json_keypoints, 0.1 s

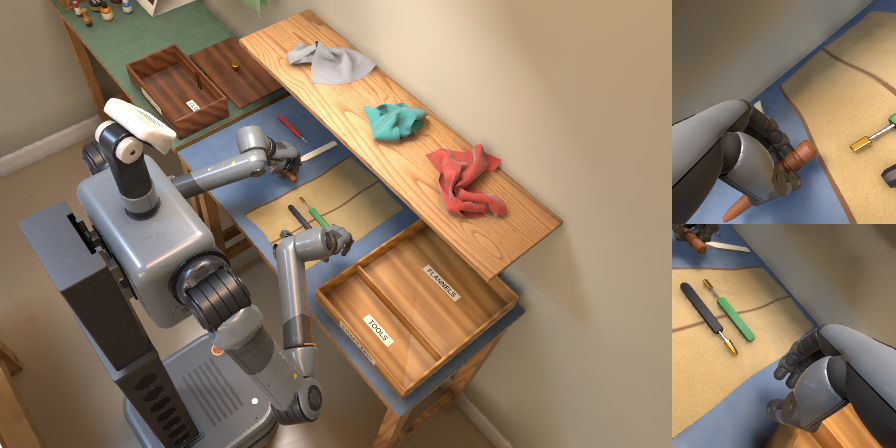R 443 -115 931, 1 0 -100, 95 32 1, 23, tips 17 27 124, 25 67 125, 6 67 125, -14 67 121. L 530 201 896, 1 0 -100, -100 -2 -1, 17, tips 18 -30 123, 25 -64 125, 6 -63 125, -14 -62 121. Base. Camera -111 -728 2259, 39 42 -82, 78 -62 5
{"right": {"points": [442.2, -115.8, 1051.2, 422.6, -122.3, 931.1, 463.7, -108.6, 931.4], "thumb": [16.6, 27.0, 123.6], "index": [25.3, 66.8, 125.1], "middle": [5.6, 66.9, 124.6], "ring": [-14.4, 67.0, 120.7]}, "left": {"points": [529.4, 201.8, 1015.7, 511.7, 201.1, 895.6, 548.5, 201.8, 895.8], "thumb": [17.6, -30.3, 123.5], "index": [25.0, -64.0, 124.7], "middle": [5.6, -63.2, 124.9], "ring": [-13.9, -61.7, 120.7]}, "base": [0.0, 0.0, 0.000]}

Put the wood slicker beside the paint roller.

{"right": {"points": [433.9, -135.6, 1054.1, 413.7, -143.7, 934.1, 453.8, -127.2, 934.1], "thumb": [16.6, 26.7, 123.6], "index": [25.1, 67.2, 125.0], "middle": [5.6, 66.4, 124.5], "ring": [-14.8, 67.0, 120.7]}, "left": {"points": [523.2, 162.0, 1017.6, 512.7, 161.6, 897.5, 535.1, 161.6, 897.7], "thumb": [18.3, -43.6, 119.5], "index": [24.1, -56.7, 122.7], "middle": [5.6, -59.1, 123.2], "ring": [-13.9, -60.1, 120.3]}}
